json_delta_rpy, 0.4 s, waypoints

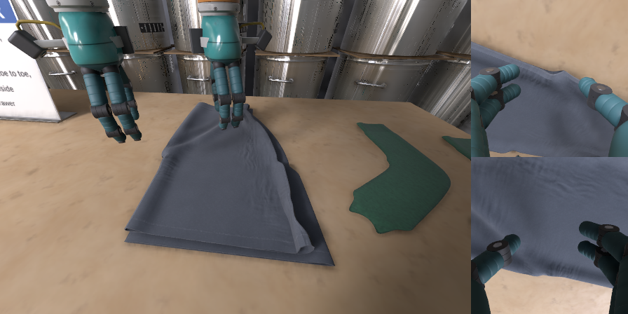R 510 -83 907, 0 0 -100, -100 -6 0, 61, tips 0 -40 146, 12 38 147, -12 39 147. L 506 84 909, 1 -1 -100, 100 6 1, 62, tips 0 40 146, 12 -39 146, -12 -39 147. Base. Head -15 38. Camera 191 -22 1047, 76 -20 -62, -26 -97 0

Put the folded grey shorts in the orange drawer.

{"right": {"position": {"x": 0.1, "y": 0.1, "z": 0.1}, "grip": 0.49, "thumb": {"thumb_x": 0.0, "thumb_y": -0.2, "thumb_z": 0.0}, "index": {"index_x": 0.0, "index_y": 0.4, "index_z": 0.0}, "middle": {"middle_x": 0.0, "middle_y": 0.4, "middle_z": 0.0}}, "left": {"position": {"x": 0.1, "y": -0.1, "z": 0.1}, "thumb": {"thumb_x": 0.0, "thumb_y": 0.3, "thumb_z": 0.0}, "index": {"index_x": 0.0, "index_y": -0.4, "index_z": 0.0}, "middle": {"middle_x": 0.0, "middle_y": -0.4, "middle_z": 0.0}}, "base": {"forward": 31.5, "left": 57.1, "turn_left": -10.5}}
